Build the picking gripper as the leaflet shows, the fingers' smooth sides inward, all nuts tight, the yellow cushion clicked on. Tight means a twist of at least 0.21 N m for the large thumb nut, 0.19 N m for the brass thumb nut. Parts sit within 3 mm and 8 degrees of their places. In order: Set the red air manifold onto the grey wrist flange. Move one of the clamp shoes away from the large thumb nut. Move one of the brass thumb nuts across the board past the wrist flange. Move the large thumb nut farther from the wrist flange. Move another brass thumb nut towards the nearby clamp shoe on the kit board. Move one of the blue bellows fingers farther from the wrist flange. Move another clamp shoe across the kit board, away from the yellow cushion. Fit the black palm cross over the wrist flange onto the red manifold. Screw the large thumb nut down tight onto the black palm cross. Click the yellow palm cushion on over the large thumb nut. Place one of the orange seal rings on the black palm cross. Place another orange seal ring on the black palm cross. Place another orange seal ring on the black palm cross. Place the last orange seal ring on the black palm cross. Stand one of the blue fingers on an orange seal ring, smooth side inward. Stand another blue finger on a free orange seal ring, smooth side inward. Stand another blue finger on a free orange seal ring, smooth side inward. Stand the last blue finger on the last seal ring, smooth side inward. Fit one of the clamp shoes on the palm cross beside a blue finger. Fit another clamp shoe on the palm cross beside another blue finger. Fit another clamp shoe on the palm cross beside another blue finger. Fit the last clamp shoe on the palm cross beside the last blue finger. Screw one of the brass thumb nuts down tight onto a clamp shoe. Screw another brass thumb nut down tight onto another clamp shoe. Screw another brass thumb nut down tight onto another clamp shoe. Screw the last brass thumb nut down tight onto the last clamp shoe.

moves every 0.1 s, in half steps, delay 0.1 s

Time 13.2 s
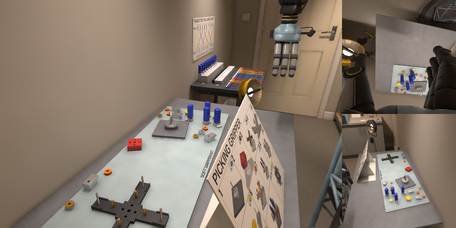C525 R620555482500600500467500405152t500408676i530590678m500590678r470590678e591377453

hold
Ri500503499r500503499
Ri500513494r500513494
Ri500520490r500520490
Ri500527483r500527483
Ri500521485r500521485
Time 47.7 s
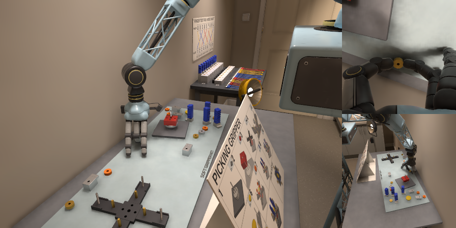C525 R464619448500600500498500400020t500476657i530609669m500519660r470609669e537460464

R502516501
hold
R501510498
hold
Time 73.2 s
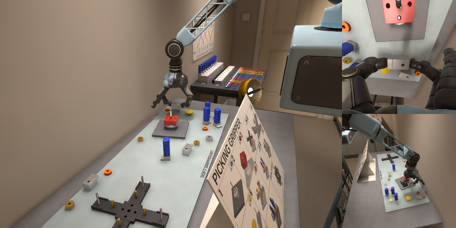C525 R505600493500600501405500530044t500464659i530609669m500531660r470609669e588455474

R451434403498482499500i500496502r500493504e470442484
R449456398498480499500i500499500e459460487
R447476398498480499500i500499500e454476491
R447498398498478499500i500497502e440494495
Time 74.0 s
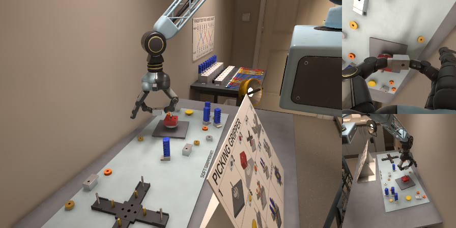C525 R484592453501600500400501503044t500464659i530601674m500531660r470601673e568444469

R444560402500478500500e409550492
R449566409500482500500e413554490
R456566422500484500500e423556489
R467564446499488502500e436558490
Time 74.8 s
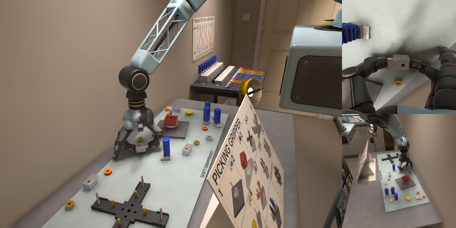C525 R469618427501600500401501484044t500464659i530601674m500531660r470601673e539465466

Rt500503498i500500499m500496499e497506501
hold
Ri500498501
Rt500502499m500497499
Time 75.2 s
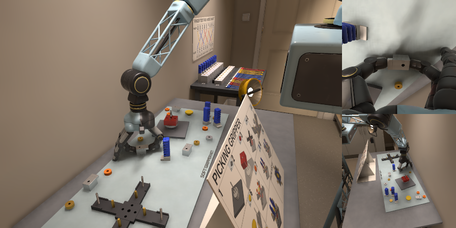C525 R469619427499600499401499483044t500464658i530603672m500531660r470601673e540467466

Rt500501500i500499501m500499500
R499502502t500500501i500499500m500501500
Rt500499501i500499500
Rt500499502i500500501m500501500
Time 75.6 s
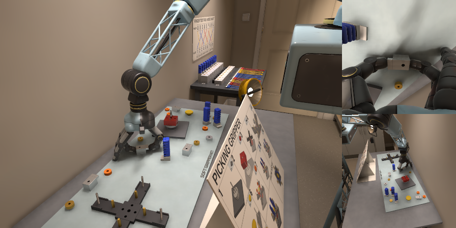C525 R469619427499600499401498483046t500463659i530603672m500532660r470601673e540467466

R500500500t500499503i500500501m500501500
R500496500t500496506m500503501
R499482502t500495508i500507495m500508508r500508496
R499464502502500497500t500497505i500511493m500507508r500515491e502472497
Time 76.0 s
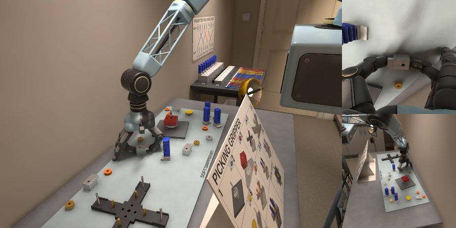C525 R469619427499600499401499483051t500460664i530603673m500535661r470601673e540467466

R500444500t500498502i500516489r500516489e511458497
R501432498t500501497i500514489m500499500r500513490e514452497
R500426500t500497502i500509492m500501504r500510492e516444496
R499424497t500496506i500505495m500505509e517442494
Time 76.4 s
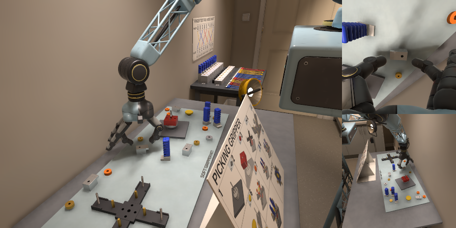C525 R469607428500600500401500483059t500458667i530620661m500540668r470619662e542459466

R500428488500502500500t500493508i500503497m500508509r500504497e514448492
R500432469500506500500t500491506m500510506e507450488
R501446444499510497500t500490503i500501499m500510502e489458484
R498458422499514497500t500488501m500511501e471466478
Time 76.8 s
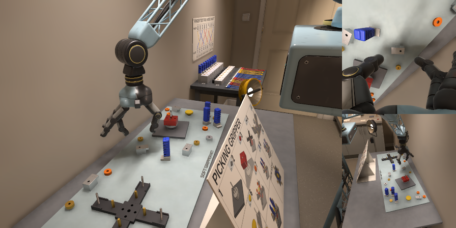C525 R469592424500600501401500486079t500448675i530624657m500551678r470625657e545448464

R500472402499518497500t500488500m500511500e455474473
R500480391500520500500t500488500m500511500e446486470
R500490383498522499500t500489500m500509500e439496470
R500498383498522499500t500493500e432508469
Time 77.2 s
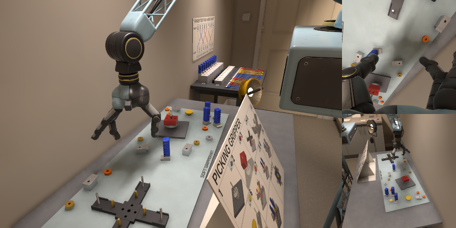C525 R469587403500600501400500499106t500435676i530624657m500564678r470625657e537442459

R500506383499522497500e425516465
R500510383498520499500e423522461
R500516383498520499500e421528457
R499518388500520500500e420536455
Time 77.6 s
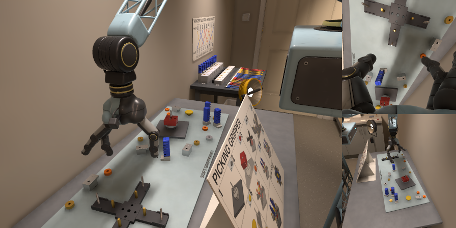C525 R468588380501600500401501515114t500430676i530624657m500568678r470625657e522444452

R500524395500520500500e425542458
R499524408498516499500e434540458
R500528433498512499500e449538468
R501528456500508500500e463534476
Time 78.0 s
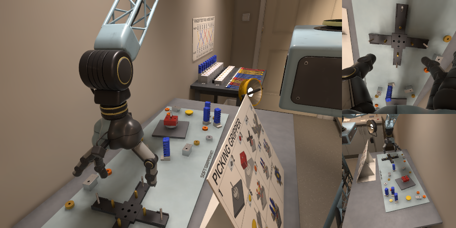C525 R468593359502600500404502528115t500430676i530624657m500568678r470625657e506452442

R502528478
R501526494
R500516500
hold
